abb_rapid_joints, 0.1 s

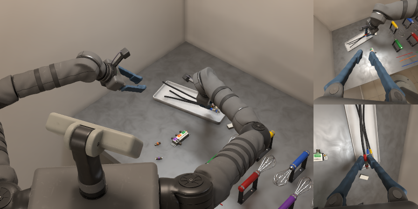R joints 71 41 -75 69 -145 77 -51, 751 -367 86, 47 -10 -88, 75 -48 46, 10. L joints 99 24 -86 99 96 -61 -159, 595 -104 339, 41 -61 -68, -91 -31 -27, 22. Camera -781 -170 1515, 73 0 -68, -3 -100 -4
T_ROB_R: MoveAbsJ [71.2,41.1,-74.9,68.7,-144.8,76.9,-50.9], vmax, fine, tool0;
T_ROB_R: g_MoveTo 10.0;
T_ROB_L: MoveAbsJ [98.5,23.9,-86.3,99.4,96.3,-60.6,-159.3], vmax, fine, tool0;
T_ROB_L: g_MoveTo 21.9;

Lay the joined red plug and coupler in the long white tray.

T_ROB_R: MoveAbsJ [70.1,38.9,-76.2,64.2,-145.5,73.7,-53.9], vmax, fine, tool0;
T_ROB_R: g_MoveTo 0.0;
T_ROB_L: MoveAbsJ [98.5,23.9,-86.2,99.4,96.3,-60.6,-159.4], vmax, fine, tool0;
